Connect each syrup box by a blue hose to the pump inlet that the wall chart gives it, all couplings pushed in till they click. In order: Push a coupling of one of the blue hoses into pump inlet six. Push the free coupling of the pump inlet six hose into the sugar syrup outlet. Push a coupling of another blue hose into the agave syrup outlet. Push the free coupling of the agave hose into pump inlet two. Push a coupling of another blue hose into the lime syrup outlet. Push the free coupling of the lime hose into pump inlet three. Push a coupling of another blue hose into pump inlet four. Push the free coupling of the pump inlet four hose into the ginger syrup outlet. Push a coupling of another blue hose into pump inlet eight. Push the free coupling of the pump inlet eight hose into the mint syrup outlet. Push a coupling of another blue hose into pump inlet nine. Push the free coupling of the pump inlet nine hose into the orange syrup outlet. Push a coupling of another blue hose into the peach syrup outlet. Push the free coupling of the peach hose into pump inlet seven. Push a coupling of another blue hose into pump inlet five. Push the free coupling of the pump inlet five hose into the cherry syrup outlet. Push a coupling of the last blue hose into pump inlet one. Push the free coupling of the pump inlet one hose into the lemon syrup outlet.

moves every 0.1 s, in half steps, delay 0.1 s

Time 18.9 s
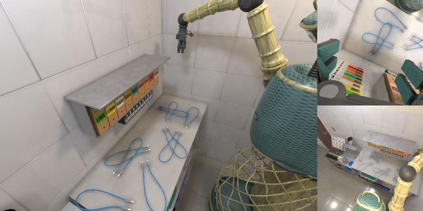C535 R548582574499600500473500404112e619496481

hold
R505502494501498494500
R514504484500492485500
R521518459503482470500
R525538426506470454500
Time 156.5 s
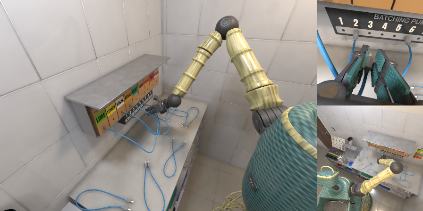C535 R477657462425554539552511585016e589534475

R432538528532486521500e458610553
R452526522524490515500
R473516512514494508500
R488506501
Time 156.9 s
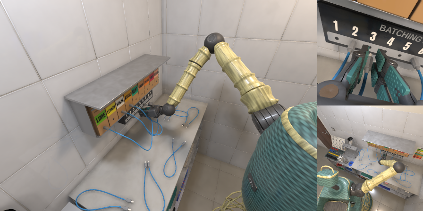C535 R467663468417538541544500590016e582550483

R497500497502500501500
hold
hold
R500500500
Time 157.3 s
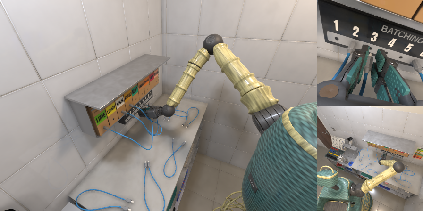C535 R466663468417537541544500590016e581550483

hold
R496500500501500503500
R483502503502500505500
R475504506
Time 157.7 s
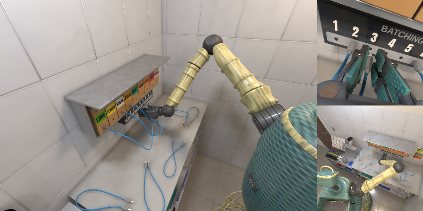C535 R465663468416535541544500590016e581552483

R478504510
R481500507502500501500
R485498504
R489498504
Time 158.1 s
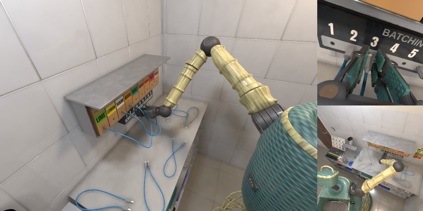C535 R460664470416535542544500590016e578553483

R494498504
hold
hold
R494498504
R483498508e489500495
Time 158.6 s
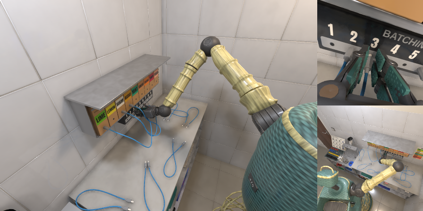C535 R460664470416535541544500590016e578553483

R474498514501500503500e482502492
R469498514e483504494
R467498515
R467500515
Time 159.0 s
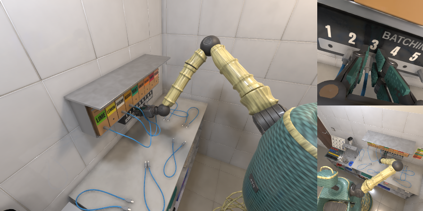C535 R459664471416536541544500590016e576552481

R466500517
R465500515
R467500514
R482500505
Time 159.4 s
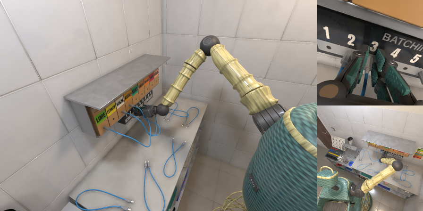C535 R457664472417537541545500590016e575552481

R494500504
R498500499
R502500496
hold
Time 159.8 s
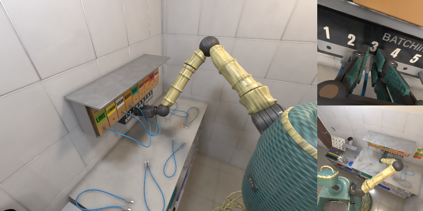C535 R457664472416535542544500590016e576553482

hold
hold
R501498498500500500500
hold
hold
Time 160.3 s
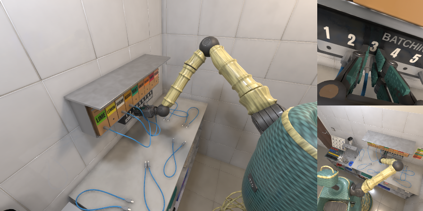C535 R458664472416534542544500590016e576553482

hold
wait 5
R501498498500500500526
hold
hold
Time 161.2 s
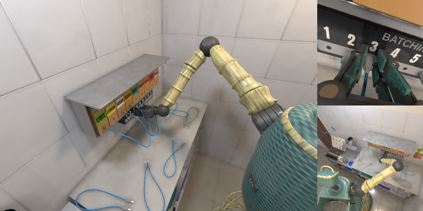C535 R458664472416535542544500590042e577553482

hold
R506498496
R518494490
R533486482
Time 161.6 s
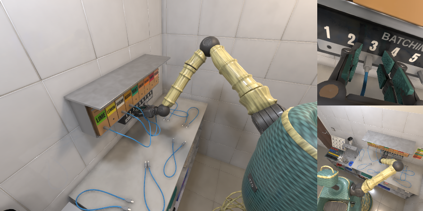C535 R459664471416535542544500590042e578553483

R549480474
R555478481511496496500e528468495
R555480501535488485500e505440469
R551484519555480477500e488424450
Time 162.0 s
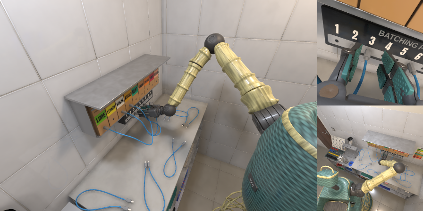C535 R470659468416534542540488591042e583545481

R549486531564474475500e481424445
R550488540568470476500e479434446
R549490547570466482500e477450454
R549494547568464485500e475466462
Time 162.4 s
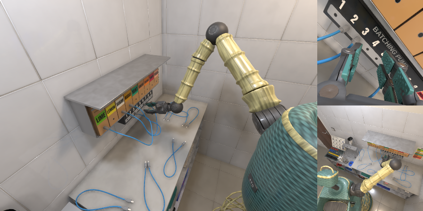C535 R481657476412528538514439578042e580532470

R547496546569464488500
R547500546570464492500
R546500548570464497500
R544502549570466501500e461522498
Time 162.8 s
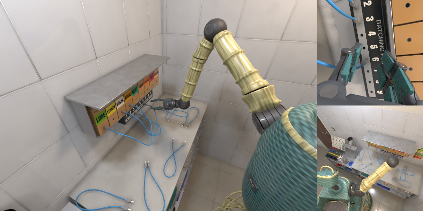C535 R492657487404517524493408537042e574530466

R542506548570466506500e456536504
R541506550571466508500
R540506551570468510500
R538508551571470513500
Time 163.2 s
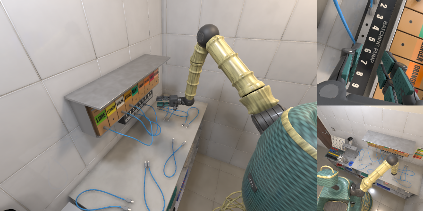C535 R501658498400505504495402483042e566538468

R538510552571472517500
R533510553570474521500
R529508551567478522500e514558542
R528508550566482524500e563546560
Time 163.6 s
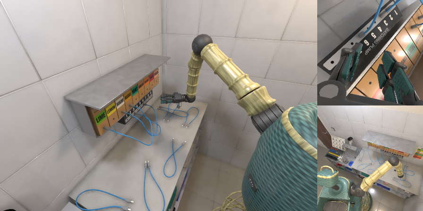C535 R508660509402494483515424436042e564551475

R528508548565484526500e581544564
R528508550564488527500e574546554
R523508550564490527500e567548546
R519508549566492528500e553546538
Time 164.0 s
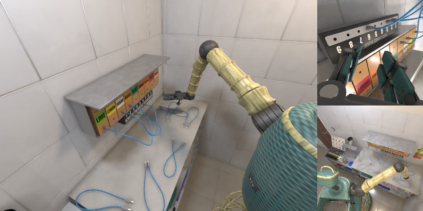C535 R514663521406487468534468412042e581561487

R519506544566498528500e562544537
R519506540564504529500e559544534
R520504538562508528500e543544526
R515504533562510524500e527540519
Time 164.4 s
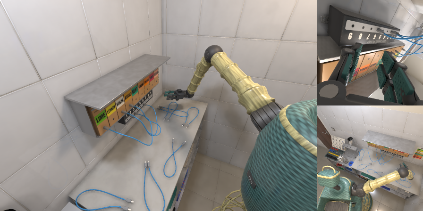C535 R519665533409483462534520408042e591568493

R513504528562514522500
R513502524561516521500
R514500517558520518500
R512500512555522514500
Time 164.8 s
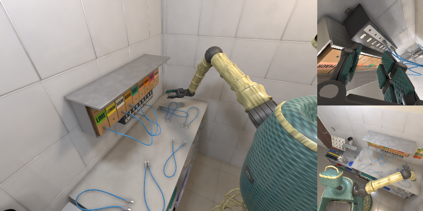C535 R523668542407486467517562424042e592567493

R507502508555522510500
R506506505554524507500e530556525
R503506503555526505500e533562528
R503508503552526502500
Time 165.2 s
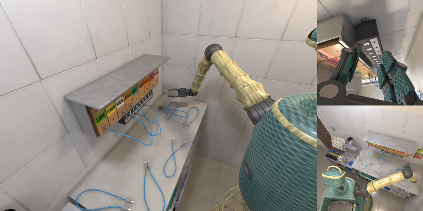C535 R526670548402491481501589454042e592561491

R501512503550524497500
R497514501550524492500
R497518503551524490500e497570525
R496520505550522488500
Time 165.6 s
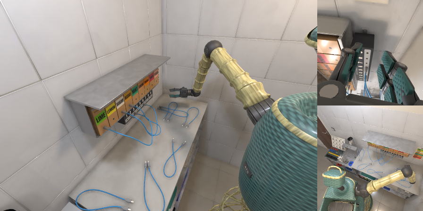C535 R528672551400500499500600491042e587556487

R496520505549522485500
R496522505548522482500
R496522505547520480500
R491524505547516475500
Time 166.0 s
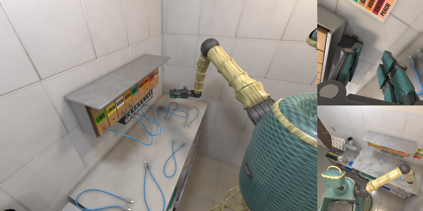C535 R529676553402510518515595526042e580553483

R489526504546514473500e483560518
R489528504546512471500e479558517
R489528504547510469500
R485530504546506466500
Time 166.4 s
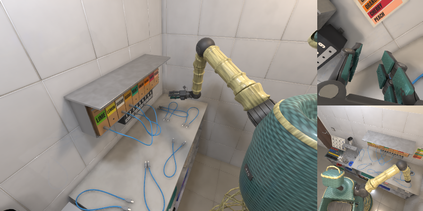C535 R527680555408522533538574555042e569552478

R484536506548502463500
R481536507551496462500e446578504
R481538507551492462500e444584503
R482540510550488463500e443588500
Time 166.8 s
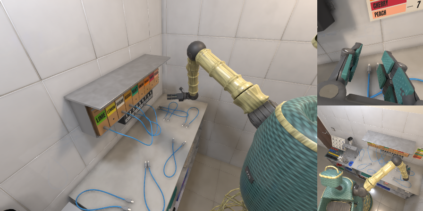C535 R524687556415532542552535578042e553558471

R482540510544484467500e451590502
R482538510534484474500e466582506
R488530512523490484500
R494522513512494492500
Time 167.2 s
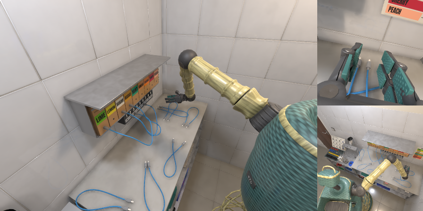C535 R520692556417537543547502588042e543569468

R500518513
hold
hold
R500500500
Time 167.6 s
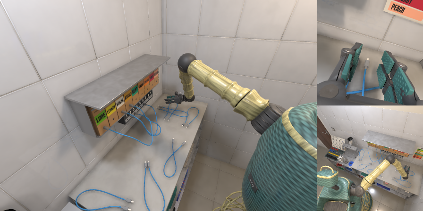C535 R520695558417537542546501589042e544573470

hold
hold
R499488484
R497486483
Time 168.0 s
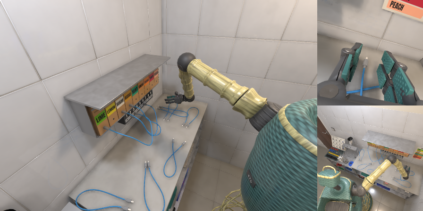C535 R520695559417537542546501589042e542571468

R497486483
R499488484
hold
hold
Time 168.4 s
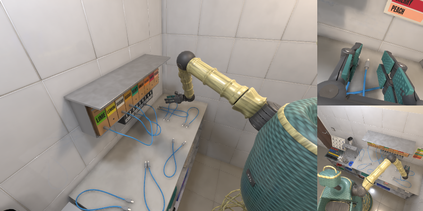C535 R520693556417537542546500589042e541568467

hold
hold
R497514507
R492526514
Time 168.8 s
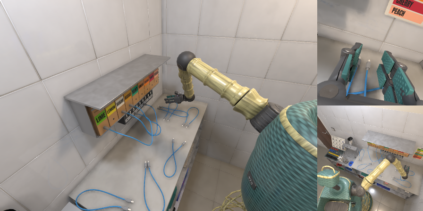C535 R519692556417537542546500589042e542570468

R481546522498502499500
R473558530e504552520
R475558530501502498500e505548518
R481546522501504498500
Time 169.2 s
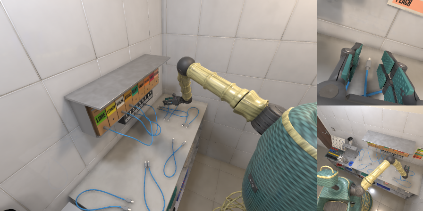C535 R514704561418537543547500588042e543581472

R486526507
R489508495
R493498490
R497492488
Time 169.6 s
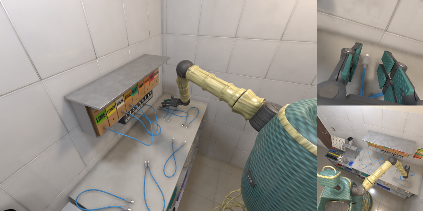C535 R512709564419538544548500588042e542583471

hold
hold
hold
hold
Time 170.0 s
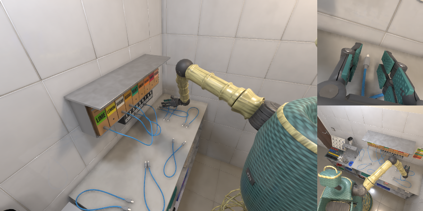C535 R512708563419538544548500588042e541581470

R499502497
R500506500
R501510503
hold
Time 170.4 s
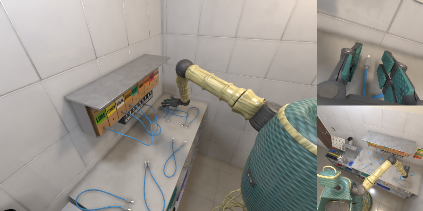C535 R512708563419538544548500588042e541583471

hold
hold
R491522511500500500487
R480536519
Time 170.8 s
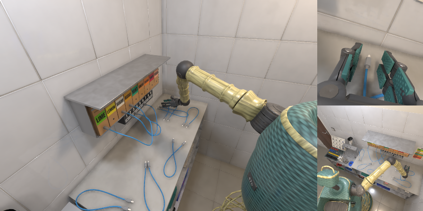C535 R511709563419537544548499588040e542587472

R475544526498502499500
R475546526
R481536518e507536510
R484520506
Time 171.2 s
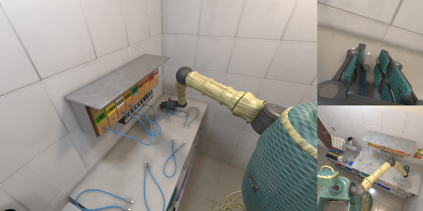C535 R506718568419538545548500588029e543596475

R489512499500502500500
R489512499
R489512499
hold
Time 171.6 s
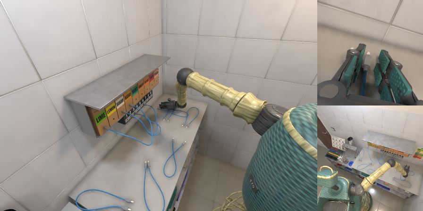C535 R506718568419537546549500587029e543597475

R491510500
R503496495
R515478487
R524464482500498500500
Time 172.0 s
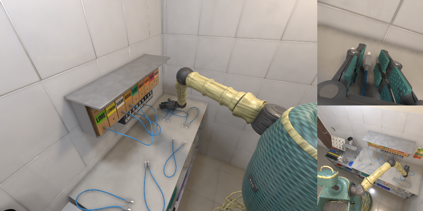C535 R507717567419538545549500587029e542594474

R523458480
R513470482
hold
hold
